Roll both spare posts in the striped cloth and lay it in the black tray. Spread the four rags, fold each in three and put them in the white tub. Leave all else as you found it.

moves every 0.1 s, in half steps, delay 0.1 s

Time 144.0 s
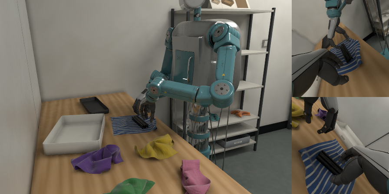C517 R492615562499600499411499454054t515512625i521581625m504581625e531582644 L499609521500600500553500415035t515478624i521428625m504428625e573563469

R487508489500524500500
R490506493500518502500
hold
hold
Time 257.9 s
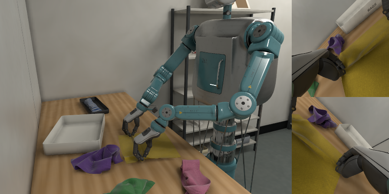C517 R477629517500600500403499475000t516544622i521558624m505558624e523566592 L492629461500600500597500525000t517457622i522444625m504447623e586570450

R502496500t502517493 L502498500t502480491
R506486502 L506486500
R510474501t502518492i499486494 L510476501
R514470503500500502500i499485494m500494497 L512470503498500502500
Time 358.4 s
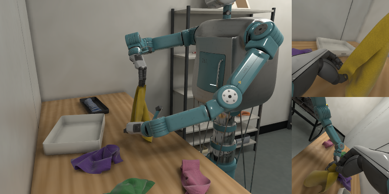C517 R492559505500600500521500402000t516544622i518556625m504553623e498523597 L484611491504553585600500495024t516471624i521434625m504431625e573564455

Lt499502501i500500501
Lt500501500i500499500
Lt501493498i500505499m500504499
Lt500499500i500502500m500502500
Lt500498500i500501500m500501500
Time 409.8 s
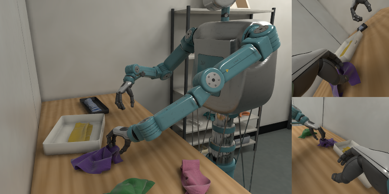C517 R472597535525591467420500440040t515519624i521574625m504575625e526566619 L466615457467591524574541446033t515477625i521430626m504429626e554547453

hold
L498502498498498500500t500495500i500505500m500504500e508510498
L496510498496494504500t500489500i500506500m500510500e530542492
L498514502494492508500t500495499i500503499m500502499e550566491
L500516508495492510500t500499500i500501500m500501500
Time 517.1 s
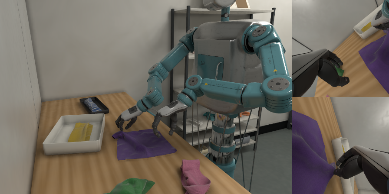C517 R469616508467586539412486455012t515533625i521560625m504561625e515559571 L514597452487599495592514538043t515482624i521424625m504424625e599549416

Rt500494500i500506500m500506500
R500498500t500498500i500502500m500501500
Rt500494500i500506500m500506500
R500496500t500499500i500501500m500501500
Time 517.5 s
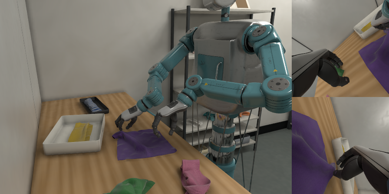C517 R469615508467586539412486455019t515530625i521564625m504564625e515559571 L514597452487599495592514538043t515482624i521424625m504424625e599549416

Rt500493500i500507500m500507500
R498498500t500489500i500510500m500510500
hold
hold
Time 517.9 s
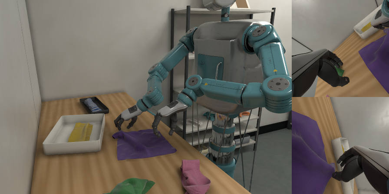C517 R469615508467586539412486455036t515521625i521572626m504572625e515559571 L514597452487599495592514538043t515482624i521424625m504424625e599549416

hold
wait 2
R502498500
R502492504494498496500
R505484510488498493500
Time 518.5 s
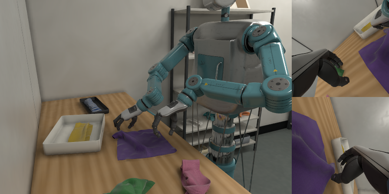C517 R469615508467586539412486455044t515517625i521576625m504576625e514559571 L514597452487599495592514538043t515482624i521424625m504424625e599549416

R505478518482498491500
R507474520479498489500
R507472520477498489500e485494559
R507470520475500487500e487492559
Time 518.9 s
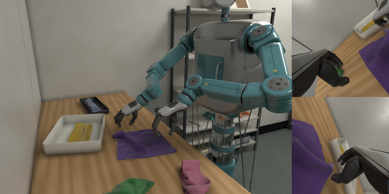C517 R470611510472592528412486455044t515517625i521576625m504576625e512559581 L514597452487599495592514538043t515482624i521424625m504424625e599549416

R507470520475500487500
R509470522475498487500
R509472520475498489500
R507474520477498489500
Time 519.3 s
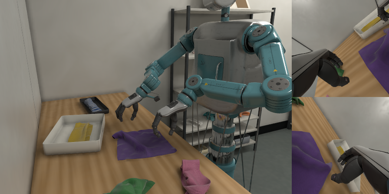C517 R472606513479597513411486457044t515517625i521576625m504576625e510558593 L514597452487599495592514538043t515482624i521424625m504424625e599549416

R505478516479498489500
R505480514483498491500
R502488508490500495500
hold
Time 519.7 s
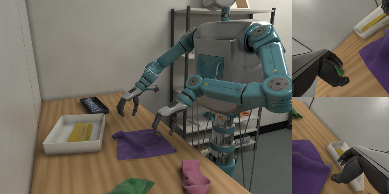C517 R473600516486599497411486458044t515517625i521576625m504576625e511557603 L514597452487599495592514538043t515482624i521424625m504424625e599549416

R500500500
hold
hold
R494504506502498500500t500502500i500499500m500499500 L486504507500506498500t500499500i500501500m500501500
R487508511502496498500t500504500i500497500m500497500 L473508513500512498500t500497500i500502500m500503500
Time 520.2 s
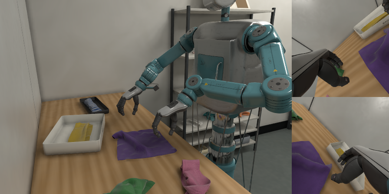C517 R474599517487599494410486458044t515517625i521576625m504576625e511557604 L514597452487599495592514538043t515482624i521424625m504424625e599549416

R481510515500496498500t500506499i500498500m500499500 L463510518500516498500t501496500m500501500
R481510515500496498500t501510498i500495499m500498499 L461512518500518498500t501491499i500505500m500502500
R481512515502496498500t500503500i500496500m500496500 L457514520500520498500t500497500m500504500
R479514515502494498500t500504499i500496499m500498499 L457516520500520498500t500495499m500503499
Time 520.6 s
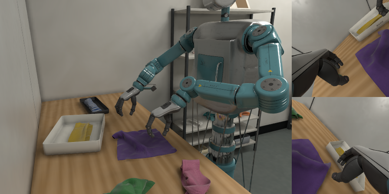C517 R471601519489599494411488456036t515523624i521573625m504574625e511556606 L507599455488599496595513528037t515478624i521427625m504426625e594549418

R479516513500494498500t499498501i500500501m500499501 L457518520500522498500t500501500m500502500e465496512
R479518513500494498500t500503500i500496500m500496500 L457520520500522498500t500497500i500504500m500505500
R481518513502494498500 L457522520502524498500i500504500m500504500
R481520513502494498500t500504500i500495500m500495500e494490506 L457526518502524498500i500505500m500505500
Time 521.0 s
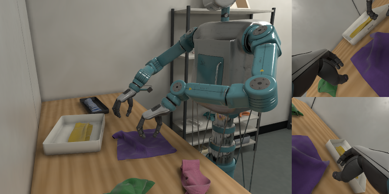C517 R467604522490599494413489452031t515525624i521570625m504572625e510555608 L499602459489599497598511515030t515475624i521430625m504429625e586549421

R482520509502494498500t500503500i500495500m500495500 L459526518500524498500t500497500i500505500m500505500
R482520507502494498500t500503500i500495500m500495500 L463528518500526498500t500497500i500505500
R482522505502494498500t500503500i500495500m500495500 L465528516500526498500i500505500m500505500
R484522503500494498500t500503500i500495500m500495500 L467532514502524498500t499497500i500505500m500505500
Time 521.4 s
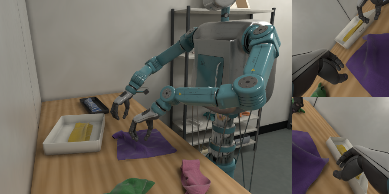C517 R463609524493600496415491448020t516529624i521563625m504565625e510553609 L489608464491600500599509495020t516471624i521437625m504436625e579549425

R486522499500494498500t500503500i500495500m500495500 L469530514502524496500t499497500i500505500m500505500
R488522497502494498500t500504500i500496500m500495500 L475532511500524496500t500497500i500504500m500505500
R490522495502494496500 L476532509498522496500t500496500
R490522495504496496500t499504500i500498500m500497500 L478534509498520496500t500496500i500502500m500503500
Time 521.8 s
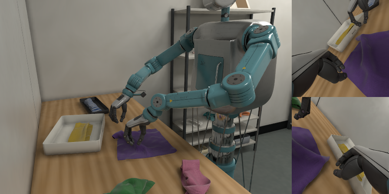C517 R460613525494600496417493445012t516532624i521558625m504559625e509553607 L484614466494600501598506479012t515468624i521442625m504441625e572548429

R490524497504496496500t499504500 L478532509498518496500t500496500
R492522494502496496500t500502499i500497499 L482534507498518496500t500496500i500504500m500504500
R492522494502496496500t501510497i499492497m501496498 L486534505498518496500t500496500i500505500m500505500
R494520492t500504500i500495500m500495500 L488532505500516496500t500496500i500505500
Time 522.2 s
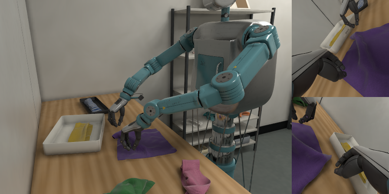C517 R458618524497600498419497442004t515537624i521556626m504556625e509554604 L479621468497600501594503466005t515464624i521444625m504445625e565548436

R494518494502498498500t500501501i500498501 L490530503500514496500t500496500
R496516494502498498500t500500501i500498501m500497501 L492528502498512498500t500496500
R499510490502498498500t500503500i500498500 L496518502498508498500t500498499i500504498m500501499
R505506486t501505498i499495498m500498499 Lt501490496i499509496m500504498
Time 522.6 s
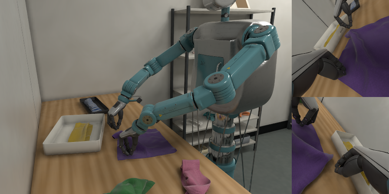C517 R456622522500600499420499440000t515539624i521552626m504551625e508554600 L477628469500600500589500455000t515460624i521448626m504449625e561550444

R507502482t501515495i499489496m500495498 Lt502480492i499515494m501508497
R509500478t502516494i499488495m500495497 Lt503475489i498518492m501509496
R511500477t501508498i500494498m500498499 Li497517492
R511500475t501502500i499498499m500501500 Li494514493
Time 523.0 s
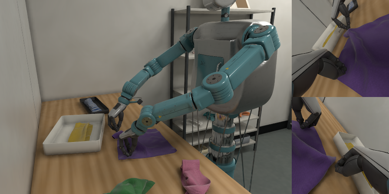C517 R458623519500600500420500439000t515543624i522550626m504548624e509555597 L477629469500600500588500453000t515455623i525454624m505452624e561551445

R511500475i499497499m500500501 Li497515492m500508496
R509500476t502511496i498491496m501497499 Li497516492
R509500474t503521491i498484493m501493497 Li497516492
R511502473t504525488i498481491m501491495
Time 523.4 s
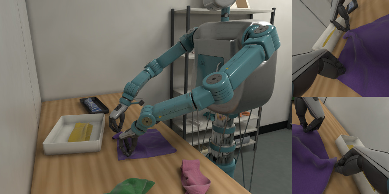C517 R460623514500600500420500440000t515542624i521550626m504549625e509556593 L477629469500600500588500453000t513454622i521453625m504452625e561551445

R511502475e499498480
R509504480t504523489
R507502482
R507502484
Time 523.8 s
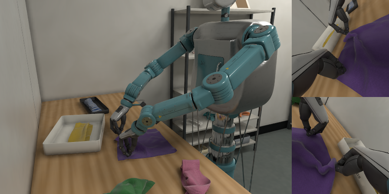C517 R462623509500600500420500440000t514544623i521550625m504548625e509556589 L477629469500600500588500453000t513454622i522453624m504452625e561551445

R503502490
hold
hold
hold
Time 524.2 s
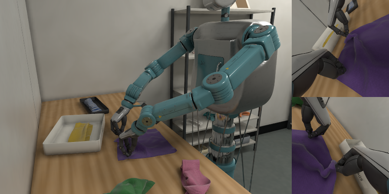C517 R463623506500600500420500440000t514544623i521550625m504548625e509556587 L477629469500600500588500453000t513454622i522453624m504452625e561551445

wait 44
R497490510 L504486498500496502500e505486480
R495478520500502502500t504519492i499485493m500495497 L508472496500492502500t505484493i497512494m501506497e510476461
R493470526498504502500t502506497i500498498m500502499 L512462493502488502500t503496498i499501499m500498499
R495470526498504502500t502498500i501502499m500505500 L516460495502486502500t502504501i499496500m500496500
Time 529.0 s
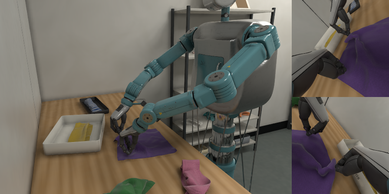C517 R462621508500600500420500440000t514544623i520550625m504548625e509556589 L477626469499600499590500456000t513454622i523454624m504452625e562548441

R497470526498506502500t502491501i502509500m500511501 L518460495502486504500t501512502i498488501m500490501
R503474524498506502500t501495501i501503500m500505501 L522466497502486502500t502507502i499495501m501495501
R509484520498506502500t501491501i500507500m500508501 L526480499502484502500t502510502i500492501m501492501
R513492515498506502500t500496500i500502500m500503500 L528490499500480502500t501503500i499497500m500497500
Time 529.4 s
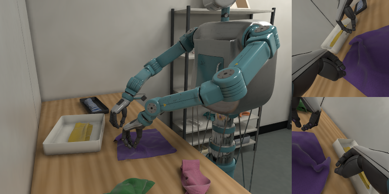C517 R462615513498600498418497443004t515538624i521557625m504556625e508555596 L481618468497600501594503465002t515461624i522445625m504444625e566544432

R525500515500508502500t500492500i500507500m500507500 L536498502500478502500t500508500i499492500m500492500
R537502516500508502500t500498500i500502500m500502500 L542498504500478504500t500502500i499498500m500499500
R551502519498508504500t500494500i500506500m500506500 L552500507500478504500t500506500i500494500m500494500
R559502525498510504500t500498500i500503500m500502500e520514535 L556500507500476502500t500502500i500498500m500498500
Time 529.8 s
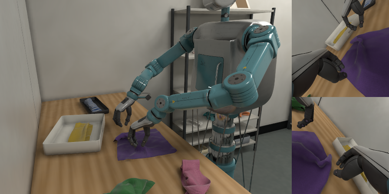C517 R468614517496600497415495448015t515532624i521562625m504562625e510557601 L490617468495600500598505481014t515468624i521439626m504439626e574547427

R568504529498510502500t500494500i500506500m500505500e522514535 L561500511500476502500t500506500i500494500m500494500
R572506530500510502500t500498500i500502500m500502500e524516535 L565502511500476504500t500502500i500498500m500499500
R574506530500510502500t500495500i500504500m500505500 L565502513500476504500t500506500i500494500m500495500
R571504526500508502500t500498500i500502500m500503500 L561500513500476504500t500502500i500498500m500498500
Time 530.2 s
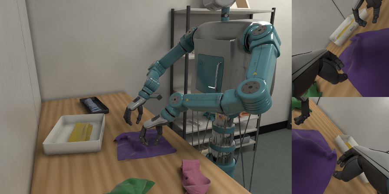C517 R482615523493600497411492454024t515527624i521567625m504566625e515560608 L503617470492600499600508498022t515472624i521434626m504434625e584553425

R563506527498508502500t500495500i500504500m500504500 L555500513500476502500t500505500i500495500m500495500e532520500
R555508523498510502500t500497500 L549502513500476502500t500502500i500499500m500498500e526518505
R545508518500510502500t500496500i500504500m500503500 L541502512500478502500t500504500i500496500m500496500
R535510514500508502500i500502500 L533504510500482502500
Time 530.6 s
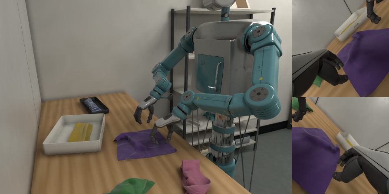C517 R495616528491600496409490461032t515523624i521570625m504571625e521564613 L513617473490600498598510516031t515476624i521430626m504430626e592558425

R527516511500506500500 L525510511500486500500
R520522509500504500500 L521518511500490500500
R518526507500504500500 L517526509500492500500
R516530507500504500500 L516532507500492500500
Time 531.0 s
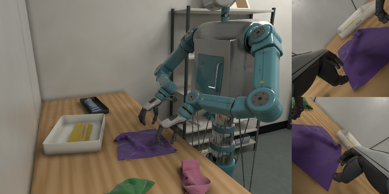C517 R500620530490599496407489464036t515521624i521572625m504572625e525567615 L519619475490599497596511525035t515478624i521428626m504428626e595561427

R514534505500504500500 L512534505500492500500
R510534503500504500500e508510496 L510534503500494500500
R506530502 L508532504500494500500
R504526502500502500500 L506528502
